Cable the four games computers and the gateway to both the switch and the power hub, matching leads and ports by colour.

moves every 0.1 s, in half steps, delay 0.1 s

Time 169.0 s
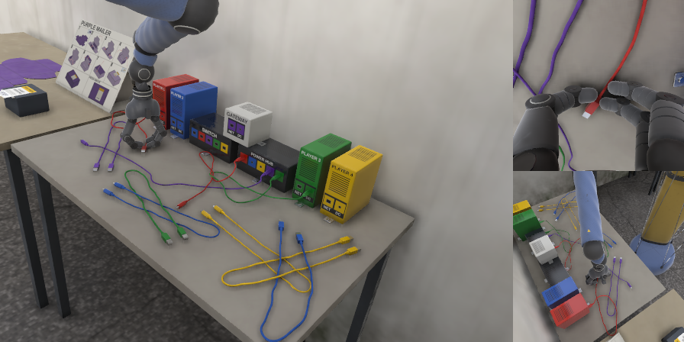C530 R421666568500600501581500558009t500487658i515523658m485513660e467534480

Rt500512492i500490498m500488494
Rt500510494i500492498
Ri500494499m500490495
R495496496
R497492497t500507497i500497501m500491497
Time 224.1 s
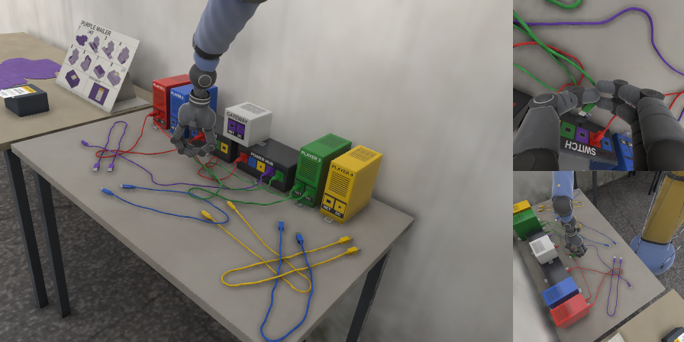C530 R466653542491599510401489511000t500491659i515504660m485506662e498509443

R530502539507498498500
R528500536507498498500
R522498530504498499500
R517498520
R510498514
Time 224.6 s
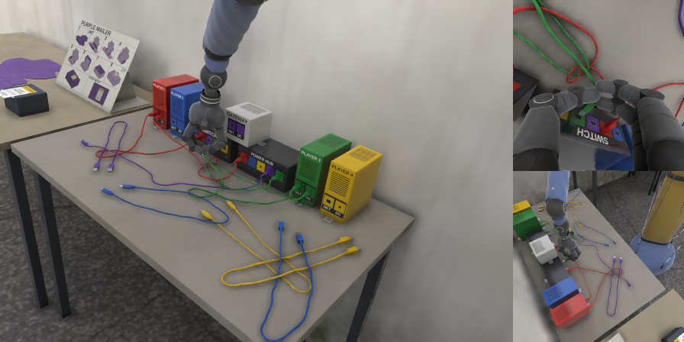C530 R473654550491599514401489509000t500491659i515504660m485506662e496511446

R506498508
R502500507503500497500
R502498507506500495500t500514491i500488493
R503496505506500494500t500512492i500490494m500488493
R505496504506500494500t500509494i500492495m500490494
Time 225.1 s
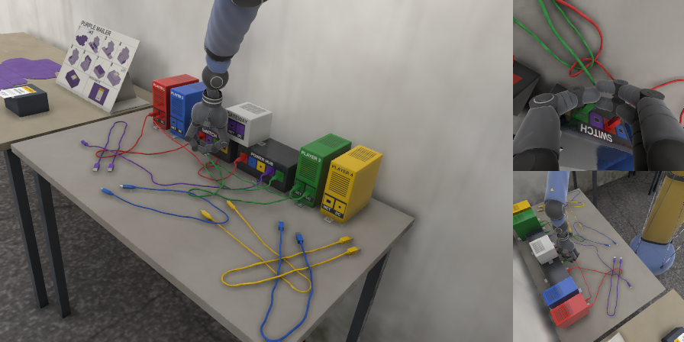C530 R475655553493598516401491509000t500491659i515504661m485506662e495512447

R503496503506500494500t500507495i500494496m500492495
Rt500505497i500495497m500494496
Rt500503498i500496498m500495497
hold
hold
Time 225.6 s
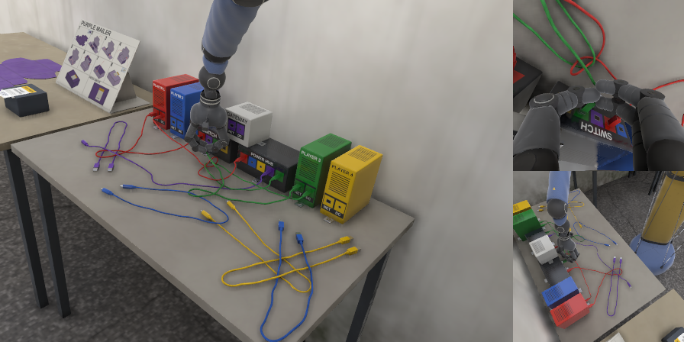C530 R475655553496598519401494508000t500491659i515505661m485506662e496511446

R503496503506500495500
R505496504511500491500
R507496504516502488500
R508494509517502486500
R510496514514500490500
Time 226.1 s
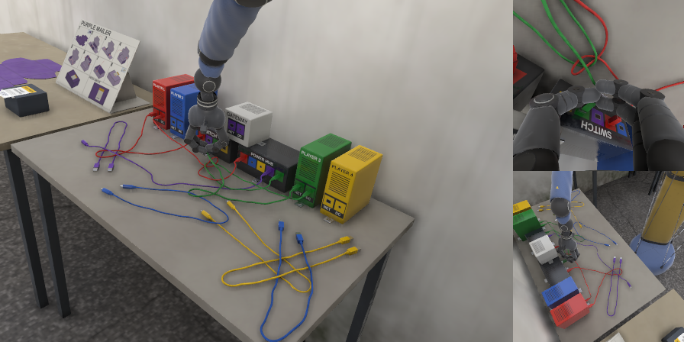C530 R475655553502596527400500508000t500491659i515505661m485507662e497511443

R514496517
R515496517
R517494518
R517494520
R517494520
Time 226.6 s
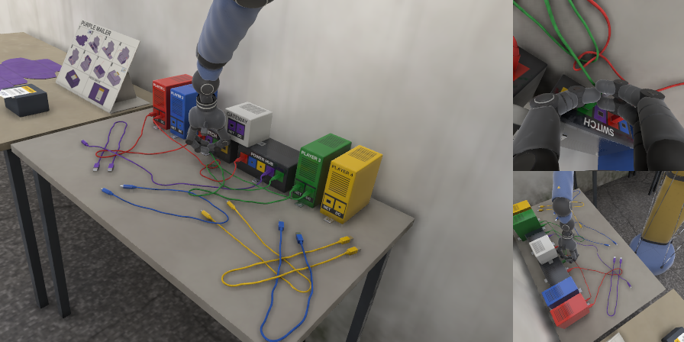C530 R477655555505595530400502507000t500492659i515505661m485509661e498511442

R513496519
Rt500503498m500490497
hold
Rt500504497i500494497m500489496
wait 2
R505496510t500503498i500496497m500490497
R499496502t500495499i500504498m500499498
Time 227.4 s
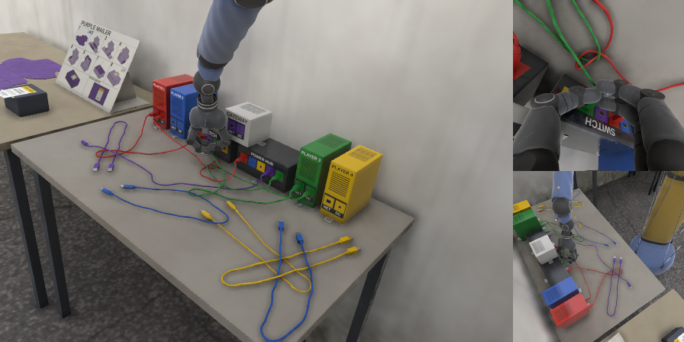C530 R478655555505595531400503507000t500493658i515505661m485510661e498511442

R498496499t500487500i500513499m500508498
R499496497t500485502i500516500m500512499
R497494495t500485503i500516501m500513501
Rt500488502m500507501
R497492495t500492500i500503500m500502500
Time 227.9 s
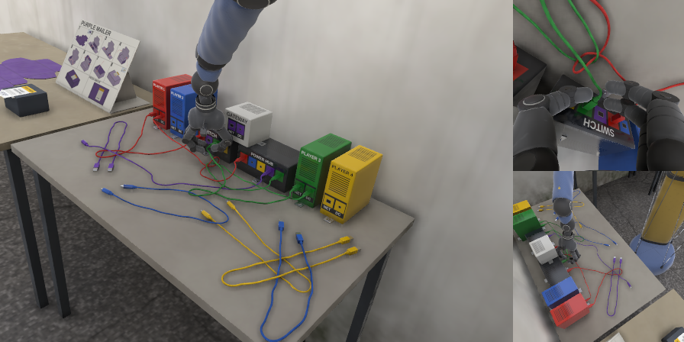C530 R477656555505595531400503508021t500478660i515521660m485521660e498511441

R497494495
Rt500498499
Rt500500499i500499500
R497496497t500501499
Rt500502500
Rt500503500
Rt500504500
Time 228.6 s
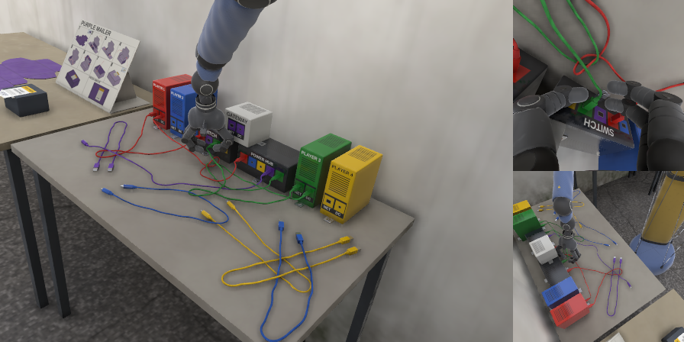C530 R477655554505595531400503508026t500473658i515522660m485522660e498511440

hold
R497492497
R494486494
R489474488496500501500
R481466479494500500500
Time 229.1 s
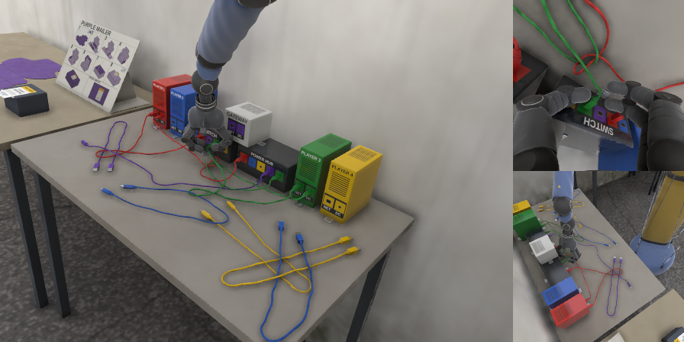C530 R476654554505595531400503508023t500477658i515522660m485522660e499510440

R470458470487496500500
R461456456484488499500e503478505
R454458452482474497500
R450466447483458495500
R448476446485444493500
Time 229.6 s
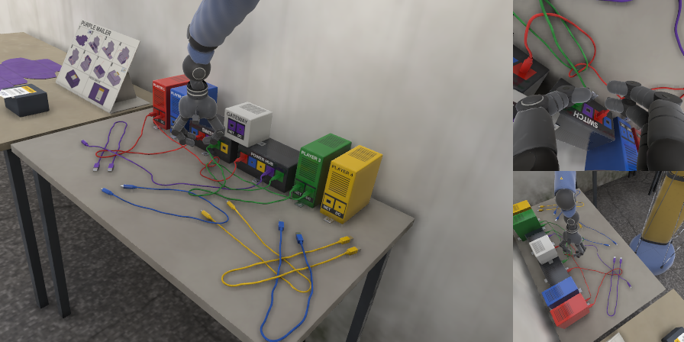C530 R469645545504598521400504499022t500477658i515522660m485522660e500506439

R448484446488436490500
R446490445490430491500
R446492443490430493500
R446494443490430493500
R446496445492430493500
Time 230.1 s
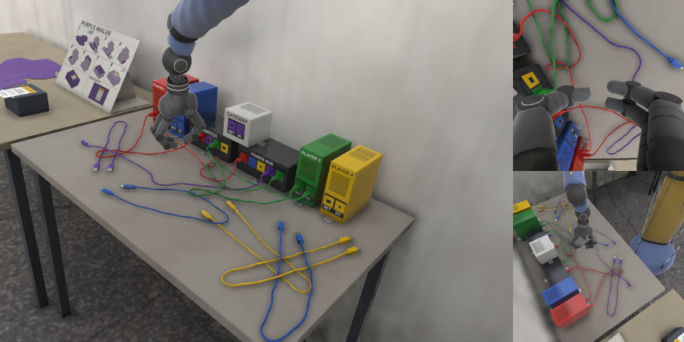C530 R455642532502599513417509445022t500477658i515522660m485522660e501504437

R446496445491428495500e498496506
R448498446491430495500e498496508
R447502448493430496500e498498508
R448506446492430498500
R448508446492430500500
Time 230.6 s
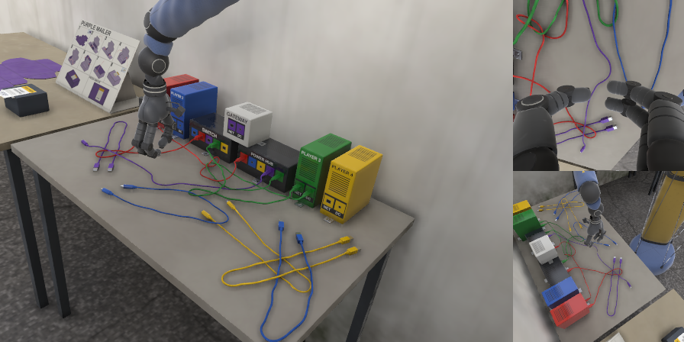C530 R442642518501600507467507406022t500477658i515522660m485522660e500503438

R449512448492432500500
R454512452494438500500
R461510458494446500500
R472506470496460501500
R481504479498474499500
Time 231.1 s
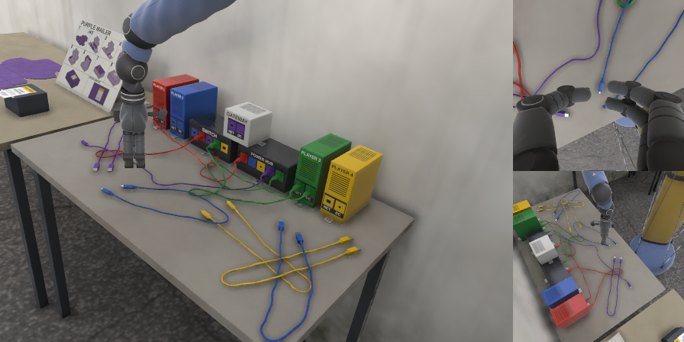C530 R430645506500600501524501403022t500477658i515522660m485522660e499505441

R489500488
hold
hold
hold
hold
R502506501
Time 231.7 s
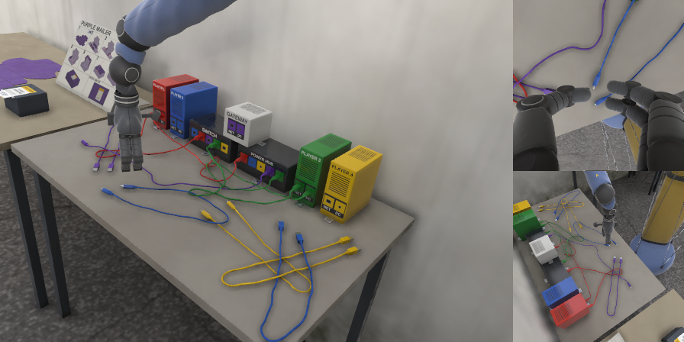C530 R428646503500600500535500406022t500477658i515522660m485522660e499506442

R506516502
R511532504
R515544505499500502500
R517552505e492514512
R515552505500500500500
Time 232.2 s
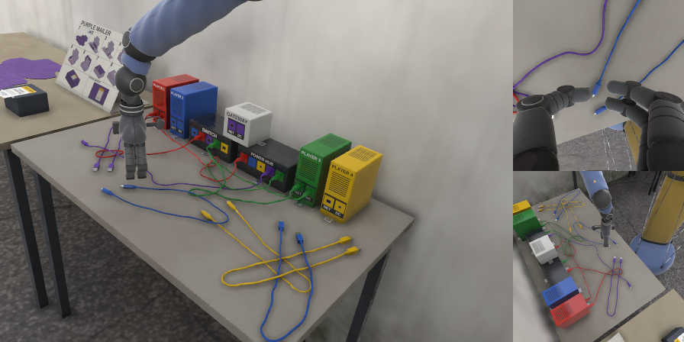C530 R430654504499600500535500406022t500477658i515522660m485522660e498508443

R507544504
R503538499
R501528498
R499522496
R497512497
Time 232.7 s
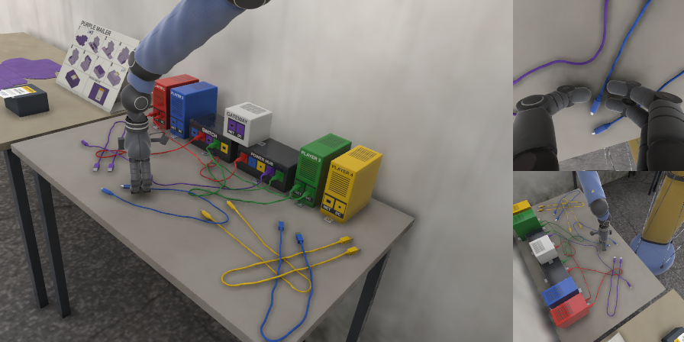C530 R432665505500600500535500406022t500477658i515522660m485522660e496512446

R498506499
Rt500500501
Rt500499501
Rt500501500i500498500m500498500
Rt500504499i500496499m500496499
hold
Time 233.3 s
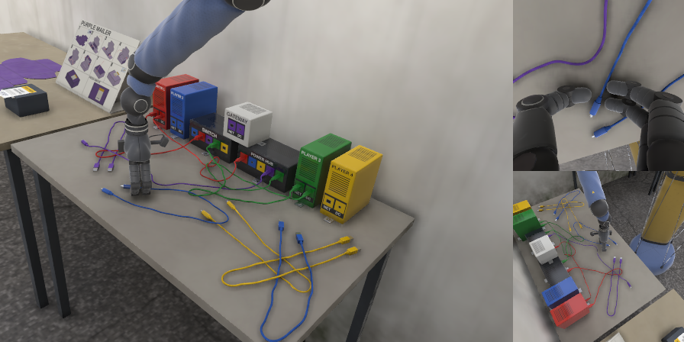C530 R432666505500600500535500406021t500478658i515522659m485521659e495513446

hold
Rt500501500
R497500497t500499501i500500501m500500501
hold
Rt500500501i500499501m500499501
Rt500505498i500496499m500496499
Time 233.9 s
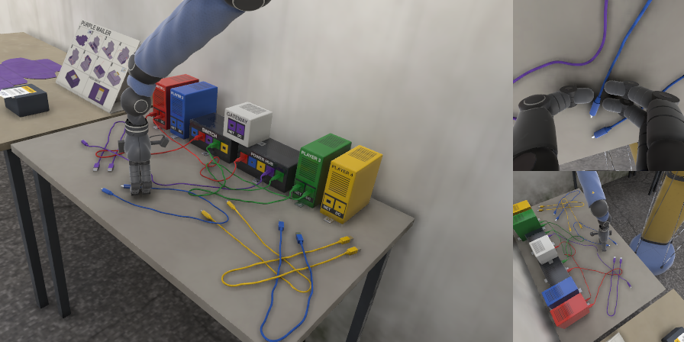C530 R432667505500600500535500406014t500481657i515518658m485518658e495513447

Rt500510496i500492497m500492497
Rt500512494i500490496m500489496
Rt500510496i500491497m500491497
Rt500506498i500494499
R499494497t500503500i500497501m500496500
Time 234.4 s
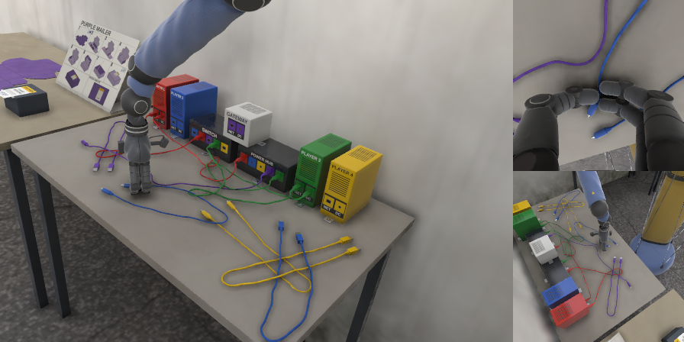C530 R432667505500600500535500406000t500490654i515510656m485510656e495514447

Rt500500501i500500502m500498501
Rt500499502i500501502m500499501
Rt500499502m500499501
hold
hold
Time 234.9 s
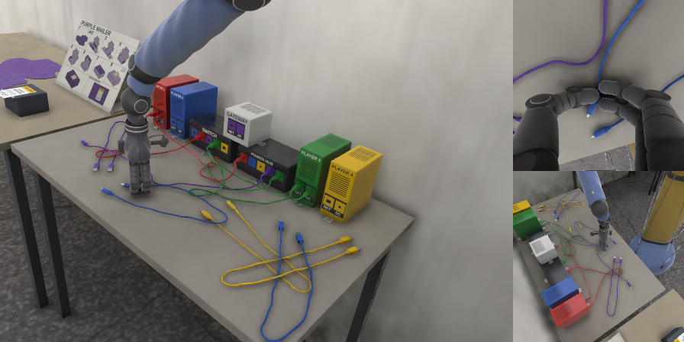C530 R432667505500600500535500406000t500489656i515510658m485510659e495513446

hold
Rt500501500
hold
R498496499
R498492499i500499500
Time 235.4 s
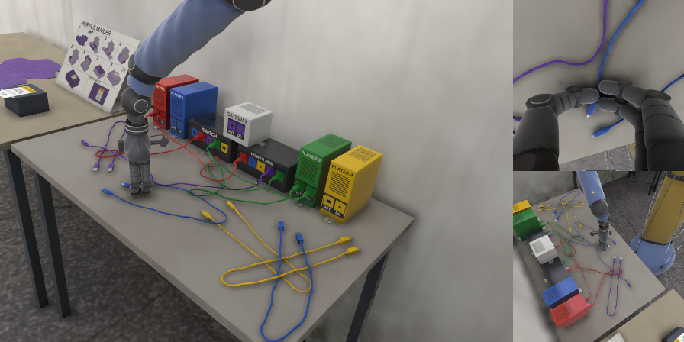C530 R432667505500600500535500406000t500489657i515510659m485510659e495513446

R498484499m500498500
R499476497
R499468497
R497464497
R498462499
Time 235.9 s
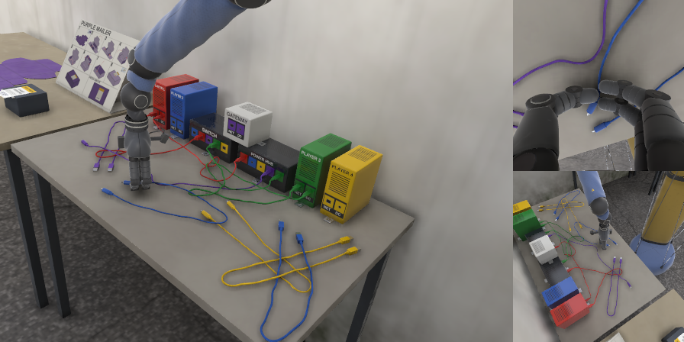C530 R432663505500600500535500406000t500489657i515510659m485510660e496512445

R498462499
R498468499
R499478497
R499488497
hold
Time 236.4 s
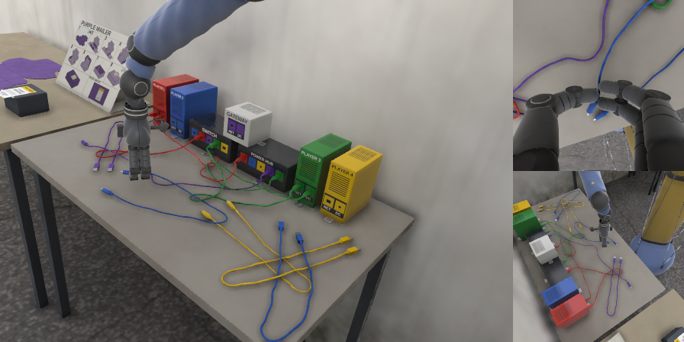C530 R432655505500600500535500406000t500489657i515510659m485510660e498509443

hold
hold
R498494506500508500500
R496488513500518500500
R495482528500532500500
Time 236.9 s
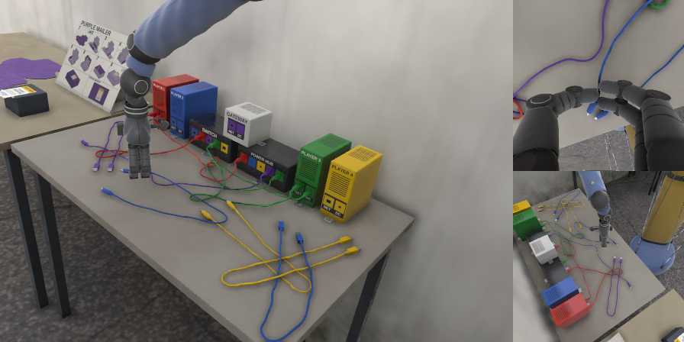C530 R432654506500600500532500405000t500489657i515510659m485510660e498508443

R494476538498544499500e490498524
R493470550498556499500e489496530
R492466558498564499500e485498533
R493468563498570499500
R492472565499570497500
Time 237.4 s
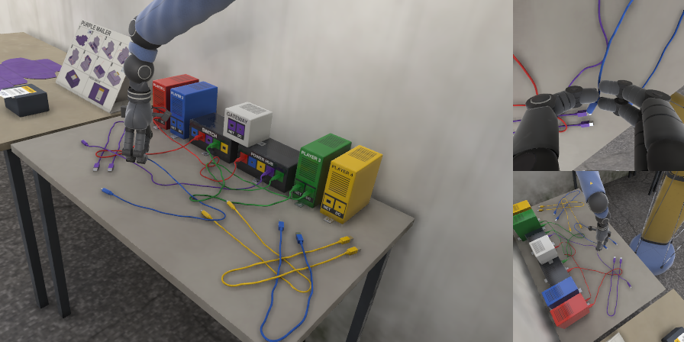C530 R431648518499600499486499401000t500489657i515510659m485510660e496508449

R490480564499570497500
R492484565499570497500
R492492567499570497500
R491494568499568497500e470514547
R491498568501568498500e468514549
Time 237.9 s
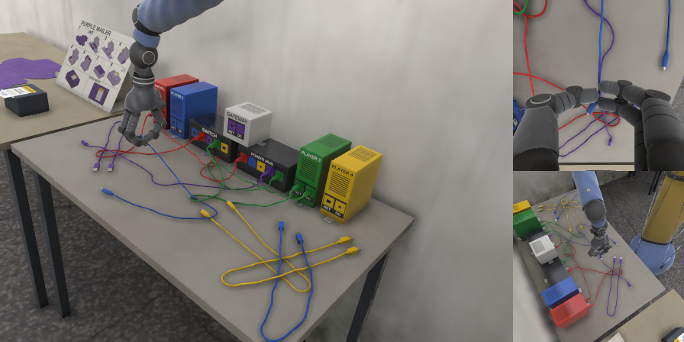C530 R430644536499600498430498429000t500489657i515510659m485510660e490511459

R491498568501570498500e470516543
R492504567499570497500i500499500e465524546
R492508567499570497500e463526545
R491508568499570497500t500502500e460526546
R494510567499568497500m500498499e459526544
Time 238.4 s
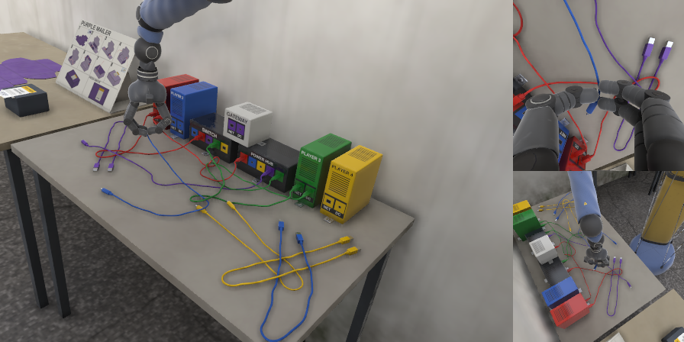C530 R428646554498600497401498484000t500489657i515509659m485510660e481515471

R495516561499558497500e461526538
R500518554501548498500e465524533
R506522542501534498500i500498499
R511520531501520498500
R509516519
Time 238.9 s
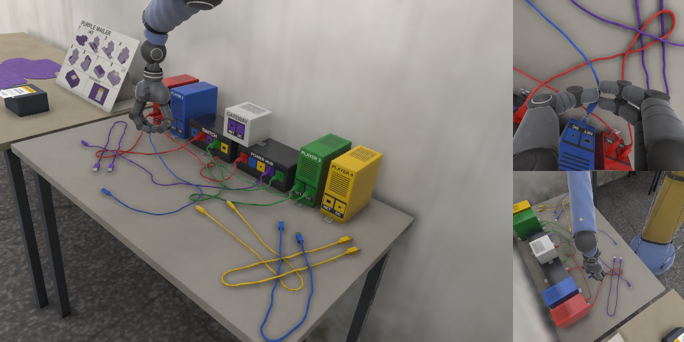C530 R429651569497600496404499527000t500489658i515509659m485509659e472521480

R507508511t500502499i500499500
R503502503m500498499
hold
hold
hold
hold
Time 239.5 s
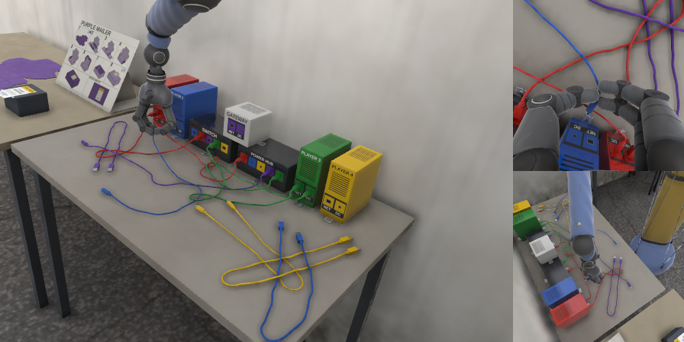C530 R430654571498600497404499529000t500490658i515508659m485509659e470523482

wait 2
R505496506503500499500
R514496515505500497500
R525498527508498494500
R533500535511496493500
R532498537511496493500
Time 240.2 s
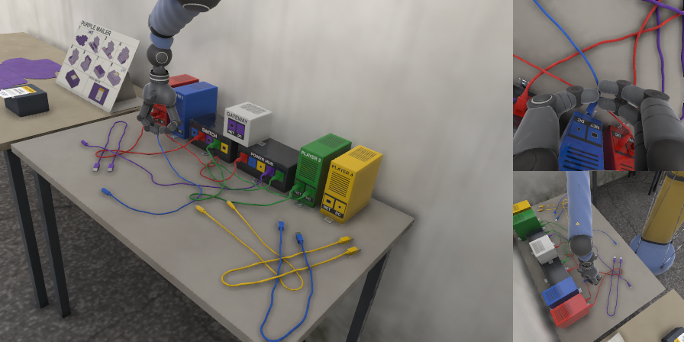C530 R434654575500600501404500528000t500490658i515508659m485509659e470522482

R526498531508496494500
R516498522
R511498512
R508498509
R505500506503500499500
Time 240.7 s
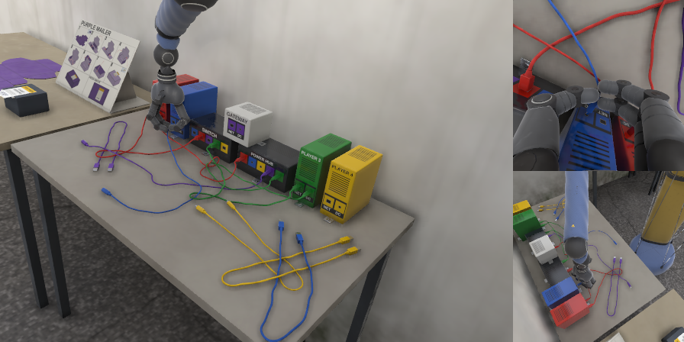C530 R440654582503600505403502526000t500490658i515508659m485509659e469522484

R503500505506500494500
R505498504511500491500
R503494503511500491500
R504494501509502492500m500497499
hold
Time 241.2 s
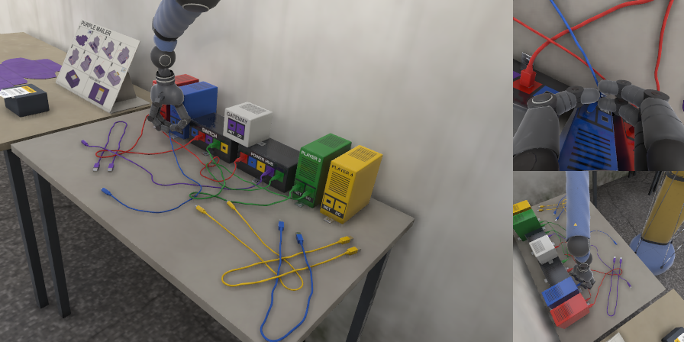C530 R441655584509599511404506526000t500490658i515508659m485510660e470523482

R500498500503500499500
hold
R503496499
hold
R503496499506500495500
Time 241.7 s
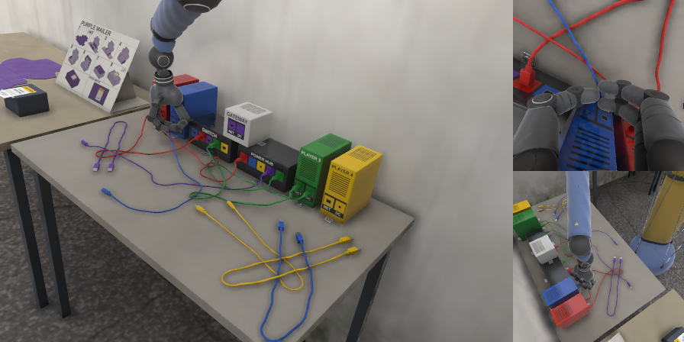C530 R441655584510599513404506526000t500490658i515508659m485510660e470523482

R502496501509500492500
R504498501511500491500
R505496504511502491500
R510496507509502492500t500502499i500498500
R511496512
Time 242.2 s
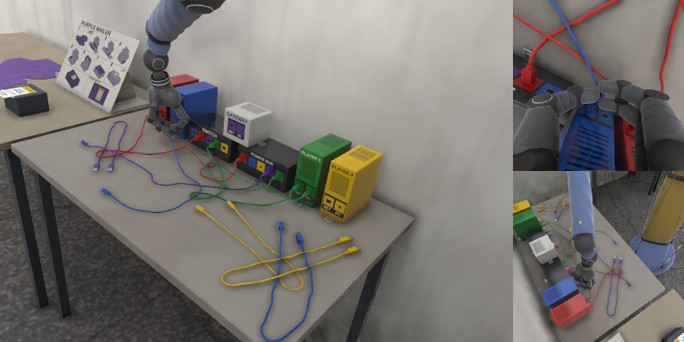C530 R442655584516597520404511527000t500490658i515508659m485511660e472523480

R514498515
R514496515
R513496512
R512494514
R512494514e489498513
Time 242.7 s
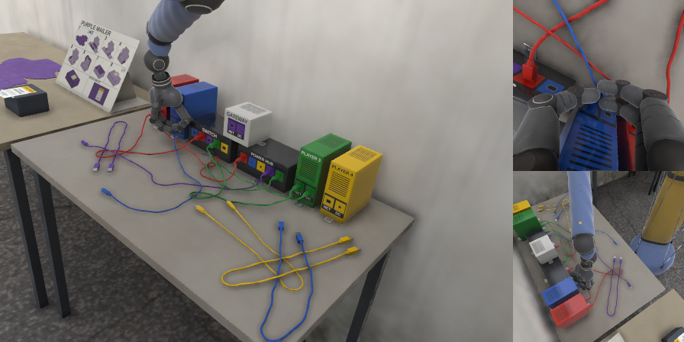C530 R443655585517596521404511526000t500491658i515507659m485512660e472523480

hold
hold
hold
R504494508t500499500i500501500m500496499
R500496500t500494501i500506501m500501500
R499496497t500488501i500512501m500507500
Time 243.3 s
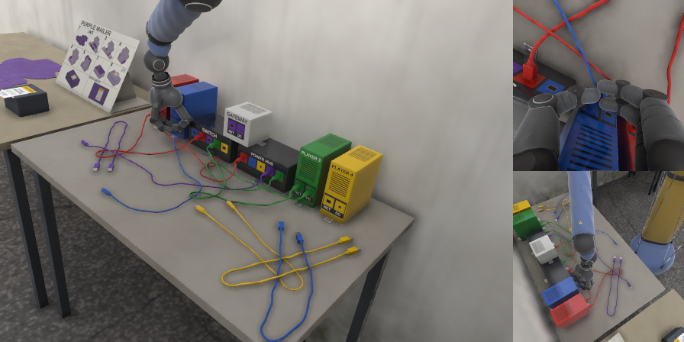C530 R443655585517596521404512526000t500491658i515507659m485512660e472522480

R499496497t500487502i500513501m500510501
R495496496t500491501i500512501m500509501
R494494494t500496500i500507500m500505500
R494494492i500502500m500501500
R494496492
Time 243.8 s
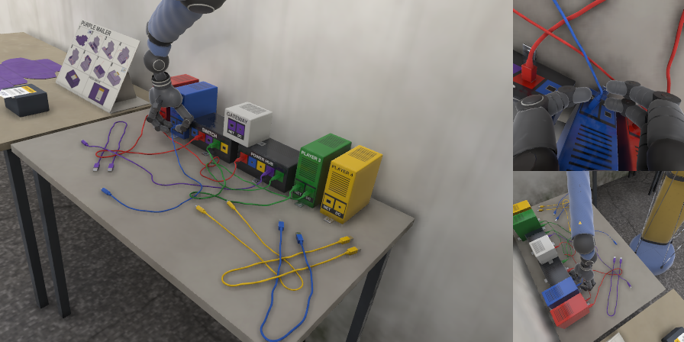C530 R443655585517596521404511527022t500477659i515522660m485522660e472522480

R495498494
hold
hold
R497492497
R494484494
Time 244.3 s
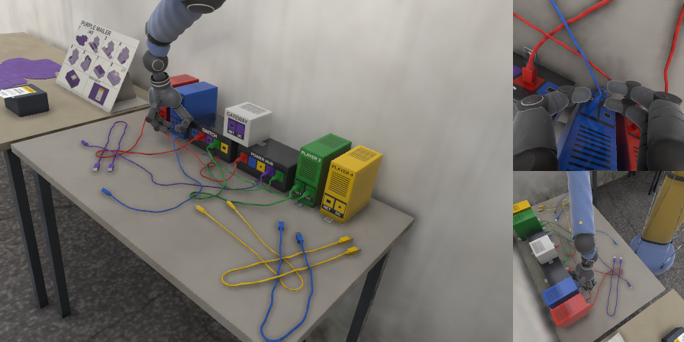C530 R443655585517596521404511527022t500477659i515522660m485522660e472522480

R488474486497500501500
R482464476494498505500
R473456460489494507500
R465452443487486507500
R461456423484474505500
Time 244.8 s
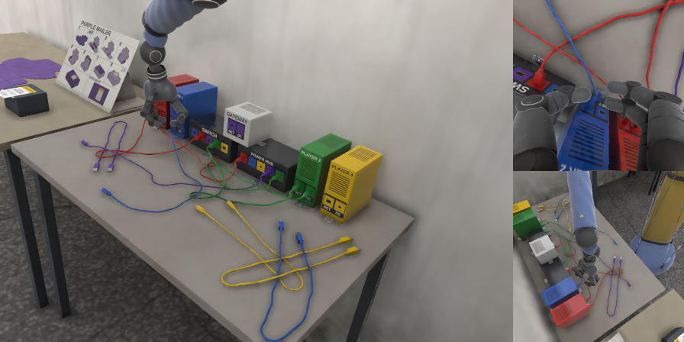C530 R438648578513598517403509524022t500477659i515522660m485522660e475519478

R463466405484460503500e530472472
R467478391485448502500
R469484385485440500500
R469492384488436498500
R471494384488434498500
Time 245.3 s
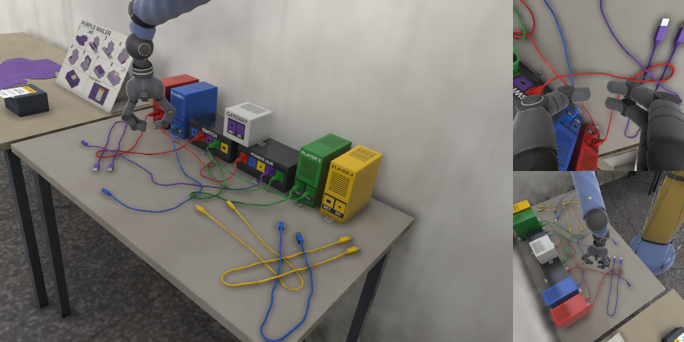C530 R429641553508599510402509481022t500477659i515522660m485522660e484513468

R472498382489434501500
R469498384489436501500e528486456
R470500382489436501500e525486460
R469500384491436503500
R471506386491436503500
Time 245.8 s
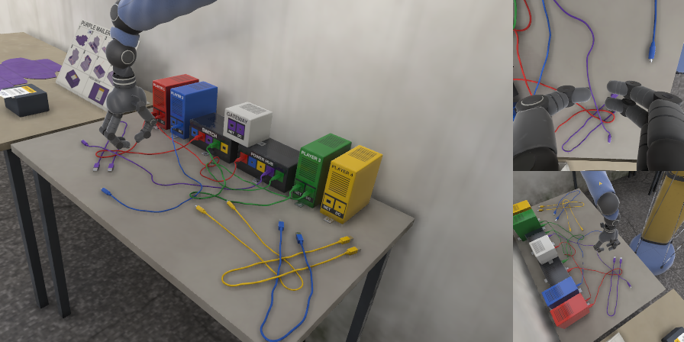C530 R422642523504600505429507430022t500477659i515522660m485522660e491509457

R473510387491436503500
R473514397492442504500
R478516411495450503500
R484512438497464503500
R490508459497478501500e505496489
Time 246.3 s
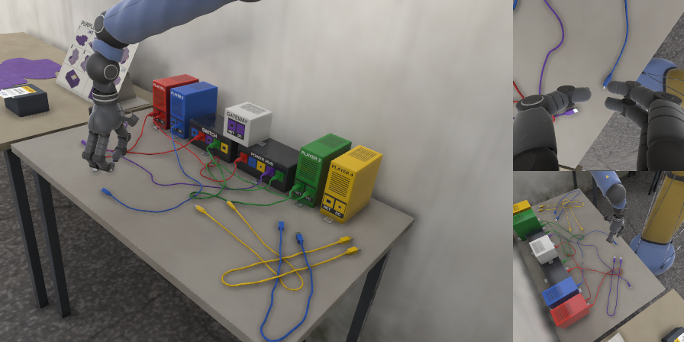C530 R415645498501600501472501404022t500477659i515522660m485522660e496510447

R493502481497490501500
R495498494
hold
hold
hold
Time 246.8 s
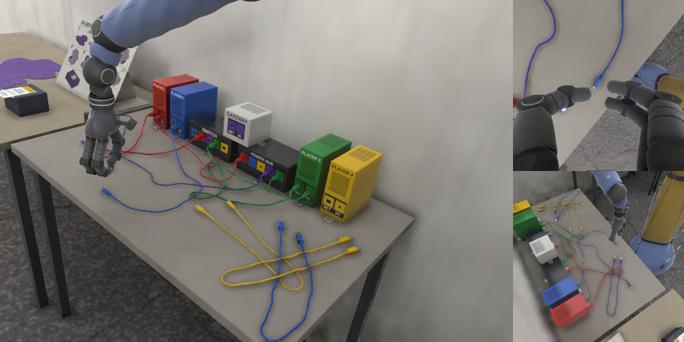C530 R415646494500600499479500402022t500477659i515522660m485522660e496509446

R501506496500502500500
R504516493500506500500
R508534488500514500500
R511546485502518501500
R512552487503518499500
R512550489503514499500
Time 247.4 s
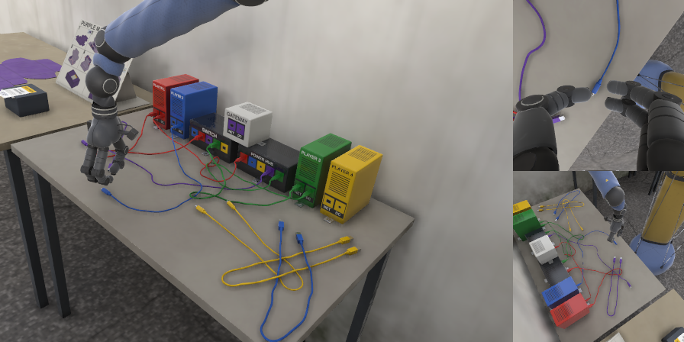C530 R416653493500600499471499404022t500477659i515522660m485522660e496512445

R505546491502510501500
R502538494
R499528497
R498520499500500500500
R497512497
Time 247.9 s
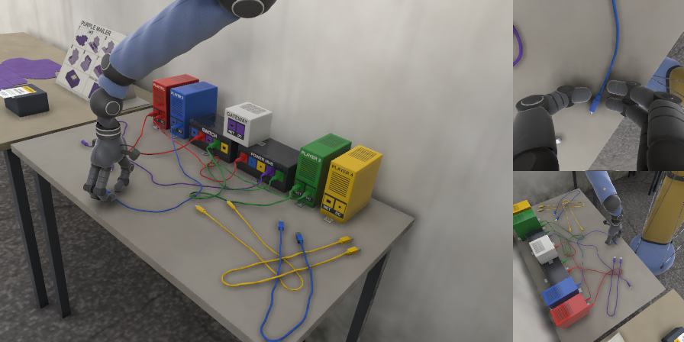C530 R418665491500600500464500407022t500477659i515522660m485522660e495516445

R497506497
hold
hold
hold
R499502496t500505500i500495500m500495500
R497500495
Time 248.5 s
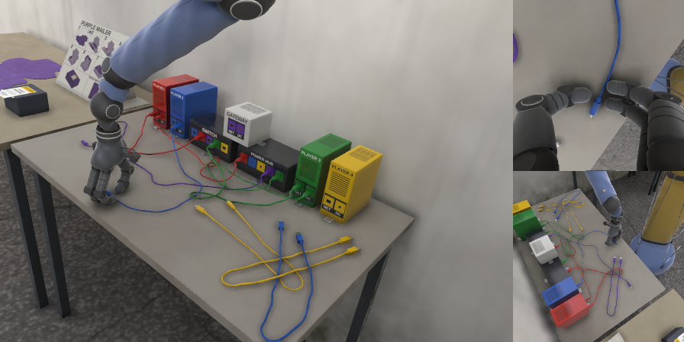C530 R418666492500600500464500407022t500477658i515522660m485521660e495517445

hold
Rt500503501i500496501m500496501
Ri500496501m500496501
Rt500503500i500496500m500496500
R499500497t500504500i500495500m500495500
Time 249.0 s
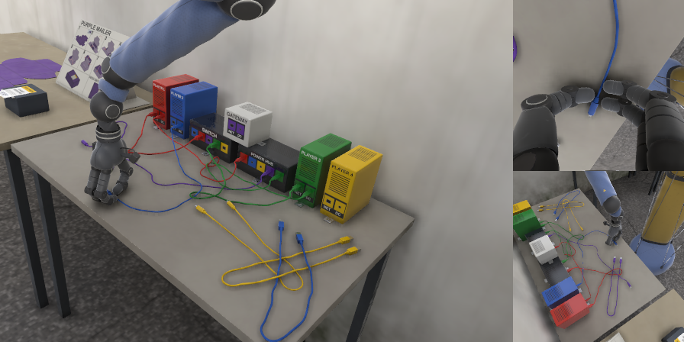C530 R418666491500600500464500407010t500483658i515515660m485515660e495517445

Rt500504500i500495500m500495500
Rt500504500i500495500m500495500
Rt500504500i500495500m500495500
Rt500498500i500495500m500501500
Ri500495500
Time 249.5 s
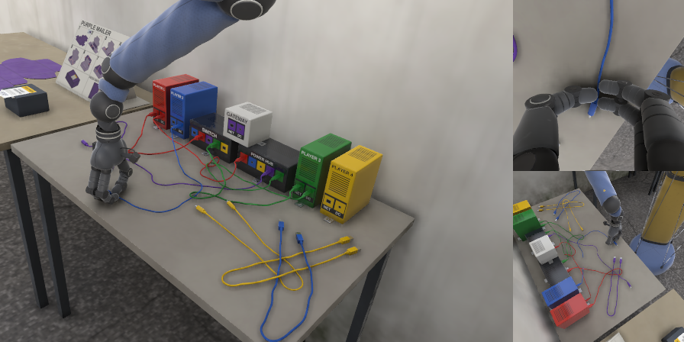C530 R418666491500600500464500407000t500487658i515509660m485509660e495517445

R499496497i500495500
R499490497t500503499i500499499m500498499
R499484497t500509496i500496497m500493497
R499476497t500514492i500492494m500488494
R497470497t500511495i500493496m500491496
